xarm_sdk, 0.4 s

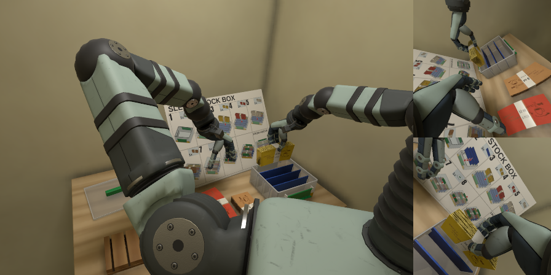R 635 81 150, 0 0 -100, 75 66 0, 23, tips 13 19 104, 18 55 105, 3 55 105, -11 54 102. L 497 240 143, -22 -6 -97, -83 54 15, 81, tips 12 11 103, 18 -89 104, 3 -90 105, -10 -90 102. Base. Camera -138 148 584, 85 19 -49, 24 -97 3
right.set_servo_cartesian([634.6, 81.1, 149.8, 179.9, 0.2, 131.0])
right.set_gripper_position(238)
right.move_thumb(13.3, 19.4, 104.4)
right.move_index(17.8, 54.5, 105.2)
right.move_middle(3.4, 54.7, 104.8)
right.move_ring(-10.9, 53.5, 102.4)
left.set_servo_cartesian([497.1, 240.3, 142.9, 171.2, -9.5, -122.0])
left.set_gripper_position(850)
left.move_thumb(12.2, 10.6, 103.1)
left.move_index(18.1, -88.9, 104.3)
left.move_middle(3.1, -89.6, 105.4)
left.move_ring(-10.5, -89.8, 102.1)
base.move(0.0, 0.0, 0.0)

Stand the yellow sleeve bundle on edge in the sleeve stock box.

right.set_servo_cartesian([635.4, 80.4, 146.1, 179.9, 0.2, 131.0])
right.set_gripper_position(80)
right.move_thumb(13.0, 31.6, 101.5)
right.move_index(17.6, 48.4, 103.4)
right.move_middle(3.5, 52.8, 104.1)
right.move_ring(-10.3, 50.0, 102.3)
left.set_servo_cartesian([470.0, 260.6, 76.8, 179.2, -1.3, -137.3])
left.move_thumb(12.2, 10.0, 103.5)
left.move_index(18.0, -89.1, 104.5)
left.move_middle(3.1, -89.7, 105.4)
left.move_ring(-10.4, -89.5, 102.1)
